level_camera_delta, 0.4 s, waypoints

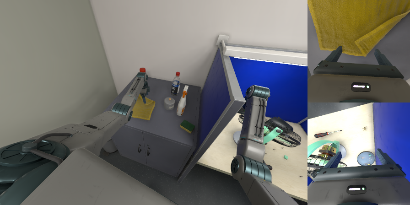R 505 551 416, 0 100 0, -90 0 43, 110. L -69 648 726, 9 100 -1, 13 0 99, 102. Camera 1635, 0 70 72, 100 0 0

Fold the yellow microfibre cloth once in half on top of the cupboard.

R500500500500500500500 L499561493500500501430
